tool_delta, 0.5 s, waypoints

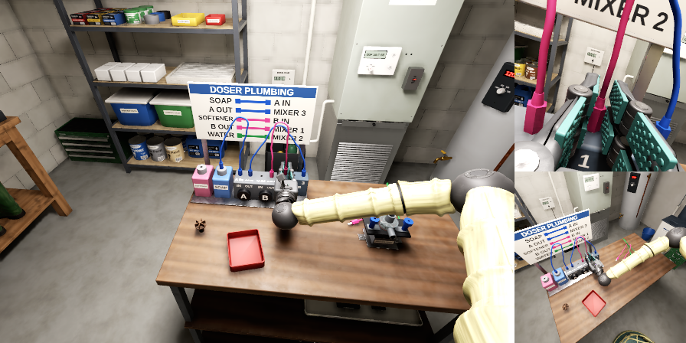R 111 601 756, 9 -2 100, 100 1 -9, 14. Camera 731, 0 63 78, 100 0 0

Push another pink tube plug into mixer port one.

R478500500500496500486
